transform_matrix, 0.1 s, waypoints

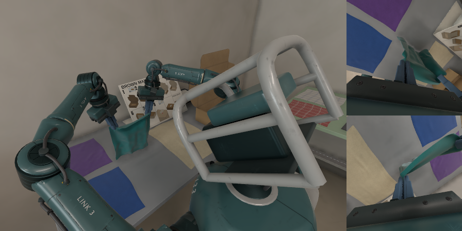R 560 -99 221, 6 23 -97, 31 92 24, 2. L 558 69 227, 6 -23 -97, 30 -92 24, 2. Base. Camera -46 271 624, 65 -56 -52, -66 -75 -2
right matrix: -0.948 0.311 0.064 0.560 0.317 0.920 0.231 -0.099 0.013 0.240 -0.971 0.221; gripper: 0.002
left matrix: 0.953 0.296 0.062 0.558 0.302 -0.924 -0.234 0.069 -0.012 0.242 -0.970 0.227; gripper: 0.002
base: 0.000 0.000 0.000

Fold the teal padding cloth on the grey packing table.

right matrix: -0.948 0.311 0.069 0.560 0.318 0.920 0.227 -0.099 0.007 0.237 -0.971 0.194; gripper: 0.000
left matrix: 0.954 0.293 0.066 0.554 0.300 -0.924 -0.238 0.070 -0.009 0.247 -0.969 0.200; gripper: 0.000
